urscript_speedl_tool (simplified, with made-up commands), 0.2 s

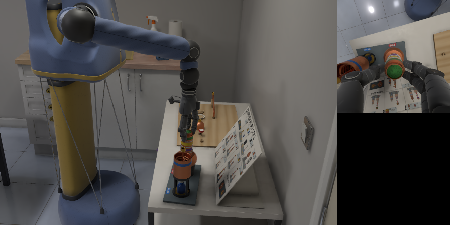R 92 780 1421, 0 100 1, 38 -1 92, 42, tips 0 -32 176, 15 32 178, -15 32 178. Base. Camera 994, 1 43 90, 100 -2 0

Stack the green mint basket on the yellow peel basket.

speedl(in_tool([0.003, -0.001, 0.000, 0.00, 0.00, 0.00]), a=5)
rq_move(179)
set_thumb([0.000, -0.075, 0.020])
set_index([0.000, 0.068, 0.015])
set_middle([0.000, 0.065, 0.013])
set_base([0.000, 0.000, 0.00])
